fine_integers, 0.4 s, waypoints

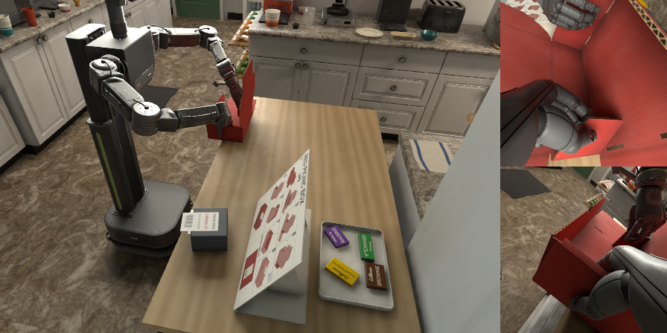R 501 -101 912, -11 4 -99, -5 100 5, 4, tips 13 29 105, 17 46 106, 3 46 105, -11 45 103, -24 44 92. L 553 112 932, 38 16 -91, -39 92 0, 0, tips 13 -31 104, 21 -42 104, 5 -42 105, -9 -36 47, -18 -35 42. Base. Camera 847 -1320 1757, -13 76 -63, 98 19 3
50142,-10101,91166,840,-30347,-715,402,1263,2943,10479,1695,4604,10551,283,4605,10543,-1134,4489,10300,-2392,4446,9232,55285,11159,93194,-5456,26645,1184,0,1252,-3148,10386,2117,-4201,10382,469,-4159,10502,-870,-3585,4718,-1839,-3525,4240,0,0,0

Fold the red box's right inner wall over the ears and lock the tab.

50188,-10129,91103,756,-30336,-726,0,1473,5239,9498,1682,3441,10143,329,4142,10340,-1027,3891,10133,-2229,4174,9139,55403,11151,93519,-5452,26671,1197,102,1249,-3015,10401,2118,-4406,10381,496,-4369,10518,-900,-3525,4706,-1806,-3526,4229,29,0,2
